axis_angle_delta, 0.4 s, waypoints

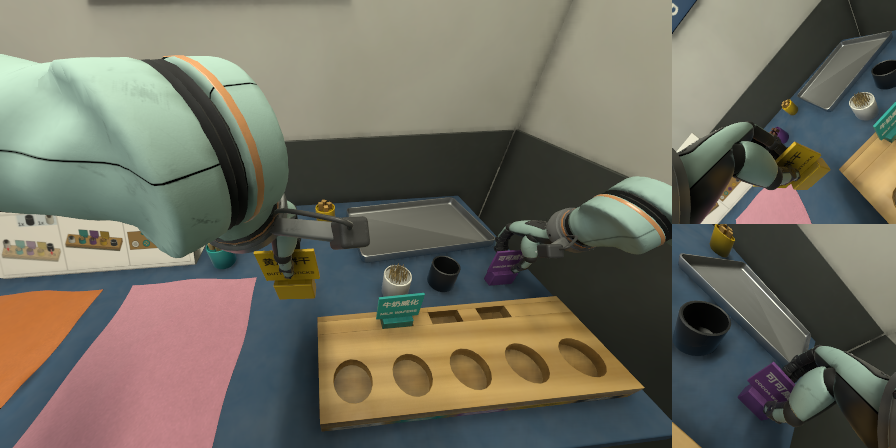R 615 -306 61, 0 0 -100, 99 14 0, 27, tips 13 20 104, 17 59 105, 4 59 105. L 466 79 193, 0 0 -100, -99 -12 0, 0, tips 13 -32 105, 19 -43 104, 4 -44 104. Base. Camera 265 5 411, 79 6 -61, 6 -100 -2

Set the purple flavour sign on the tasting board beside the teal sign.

right position: -0.1 0.0 0.0; rotation: 0.07 0.73 -0.68 0.7; gripper: 0.0; thumb: 0.2 1.5 0.0; index: 0.0 -1.6 -0.1; middle: -0.1 -1.5 -0.1
left position: 0.0 0.1 0.0; rotation: -0.07 0.21 -0.97 0.6; gripper: 0.0; thumb: 0.0 -1.4 -0.5; index: -0.2 0.7 -0.3; middle: -0.1 0.6 -0.2
base: 0.1 -0.1 0.0
